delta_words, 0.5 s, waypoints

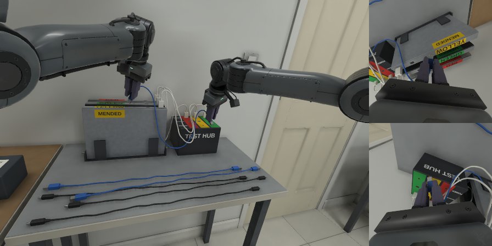R 131 220 697, -1 92 40, -70 28 -66, 14. L -173 137 619, -21 91 35, -94 -29 20, 14. Base. Camera 405, 3 35 94, 100 -10 0

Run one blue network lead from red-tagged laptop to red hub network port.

R left 54 down 1 away 39 tipaway 9 cw 12 tipleft 15 close 14 L right 20 down 2 away 84 tipaway 15 ccw 12 tipright 8 close 14 B500500500
